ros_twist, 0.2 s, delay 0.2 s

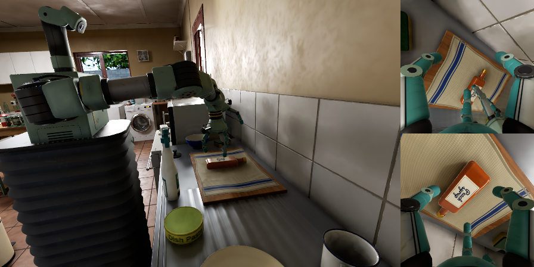R 579 -6 93, 4 -2 -100, -6 100 -2, 108, tips 0 -64 147, 52 30 147, -52 30 147. L 689 117 160, 37 -24 -90, 76 -48 44, 108, tips 0 65 147, 52 -30 147, -52 -30 147. Base. Camera 316 -786 407, 22 94 -27, 97 -24 -7

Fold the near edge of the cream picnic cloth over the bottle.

right_twist: {linear: {x: -0.018, y: 0.079, z: -0.004}, angular: {x: -0.13, y: -0.22, z: 1.06}}
right_gripper: {position: 0.077}
right_thumb: {thumb_x: 0.000, thumb_y: 0.026, thumb_z: 0.000}
right_index: {index_x: -0.029, index_y: -0.017, index_z: 0.000}
right_middle: {middle_x: 0.031, middle_y: -0.018, middle_z: 0.000}
left_twist: {linear: {x: 0.054, y: -0.017, z: -0.080}, angular: {x: 0.00, y: 0.00, z: 0.00}}
left_gripper: {position: 0.078}
left_thumb: {thumb_x: 0.000, thumb_y: -0.028, thumb_z: 0.000}
left_index: {index_x: -0.029, index_y: 0.019, index_z: 0.000}
left_middle: {middle_x: 0.029, middle_y: 0.017, middle_z: 0.000}
cmd_vel: {linear: {x: 0.000, y: 0.000}, angular: {z: 0.00}}
